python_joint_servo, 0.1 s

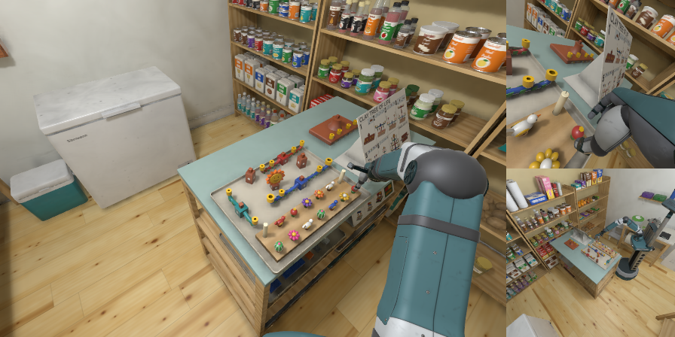R joints 8 47 88 7 16, 730 -73 87, 7 16 -98, 93 -36 0, 27, tips 15 18 124, 15 76 125, 6 44 74. Torso joints 687. Base. Head 13 44. Camera 20 192 782, 70 17 -70, 23 -97 0
arm.servo_j([0.144, 0.823, 1.537, 0.114, 0.284])
arm.gripper.move(0.027)
arm.move_thumb(0.015, 0.018, 0.124)
arm.move_index(0.015, 0.076, 0.125)
arm.move_middle(0.006, 0.044, 0.074)
torso.move(0.687)
base.move(0.000, 0.000, 0.000)
head.move(0.233, 0.774)

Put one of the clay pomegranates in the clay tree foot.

arm.servo_j([0.141, 0.840, 1.530, 0.102, 0.286])
arm.move_thumb(0.015, 0.018, 0.125)
arm.move_index(0.015, 0.075, 0.125)
